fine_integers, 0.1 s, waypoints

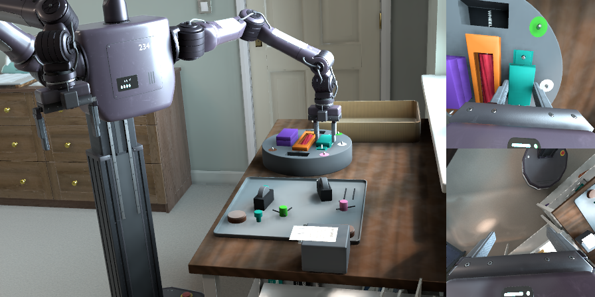R 399 -314 400, 0 0 -100, 0 100 0, 110. L 202 684 90, 0 0 -100, 85 52 0, 49. Base. Camera 1628 -737 778, -78 53 -33, 58 81 -9
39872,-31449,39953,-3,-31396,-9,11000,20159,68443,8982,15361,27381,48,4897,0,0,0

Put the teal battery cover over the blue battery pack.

39868,-31466,39960,-1,-31405,-17,11000,20186,68508,8864,15397,27426,-1,5898,-36,24,4
